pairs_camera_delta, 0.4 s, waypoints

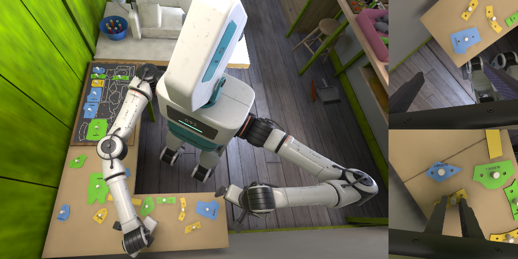R -202 442 803, -8 40 91, 55 -75 38, 26. L 152 285 720, -9 40 91, -88 -45 12, 128. Base. Camera 958, 9 -40 -91

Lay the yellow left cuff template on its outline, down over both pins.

R: position x=-1 y=+3 z=+7 rotation rx=-0.2 ry=+0.0 rz=+0.1 | L: position x=+1 y=+0 z=+0 | base forward=+0 left=+0 turn_left=+0.0
